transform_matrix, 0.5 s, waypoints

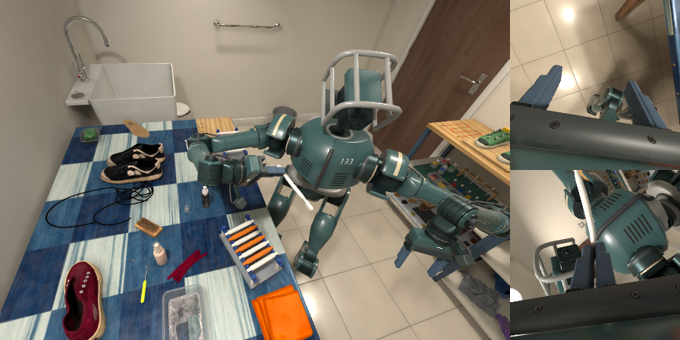R 333 -115 1124, -69 68 -23, -14 -44 -89, 5. L 336 338 975, 26 5 -97, 20 -98 0, 82. Base. Camera 825 -9 1594, -68 -25 -69, -43 90 10
right matrix: 0.707 -0.139 -0.693 0.333 0.583 -0.440 0.683 -0.115 -0.400 -0.887 -0.230 1.124; gripper: 0.005
left matrix: 0.946 0.197 0.256 0.336 0.190 -0.980 0.052 0.338 0.261 -0.001 -0.965 0.975; gripper: 0.082
base: 0.000 0.000 0.000

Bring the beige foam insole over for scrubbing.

right matrix: 0.707 -0.138 -0.693 0.332 0.583 -0.440 0.683 -0.115 -0.399 -0.887 -0.230 1.124; gripper: 0.000
left matrix: 0.946 0.197 0.257 0.335 0.190 -0.980 0.053 0.338 0.263 -0.002 -0.965 0.975
base: -0.072 -0.048 -0.281
